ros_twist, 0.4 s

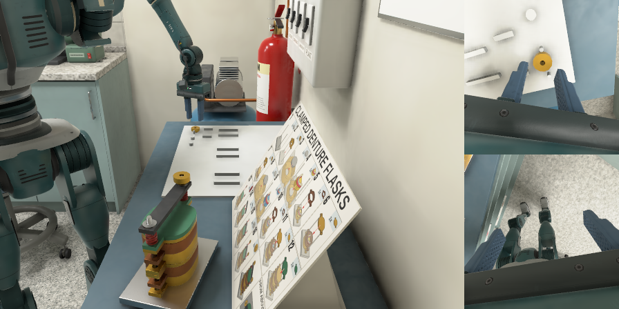R 378 -176 1225, 0 0 -100, 0 -100 0, 110. L 8 549 906, 2 0 -100, -94 -35 -2, 38. Base. Camera 1038 -150 1347, -69 58 -43, 65 76 0

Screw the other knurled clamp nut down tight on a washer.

right_twist: {linear: {x: 0.000, y: 0.000, z: 0.000}, angular: {x: 0.00, y: 0.00, z: 0.00}}
right_gripper: {position: 0.110}
left_twist: {linear: {x: -0.006, y: 0.002, z: -0.038}, angular: {x: -0.02, y: 0.00, z: 0.00}}
left_gripper: {position: 0.038}
cmd_vel: {linear: {x: 0.000, y: 0.000}, angular: {z: 0.000}}
